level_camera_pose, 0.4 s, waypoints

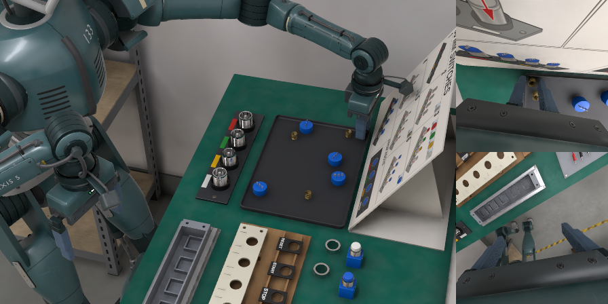R -270 954 839, 0 100 0, -57 0 -82, 110. L 259 1171 1307, 1 100 0, -45 1 -89, 25. Base. Camera 1195, -3 68 73, 100 4 0
R433739460500600500443500418110 L565793577501600500455501411025 B500500500

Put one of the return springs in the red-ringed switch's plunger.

L565793577501600500455501411012
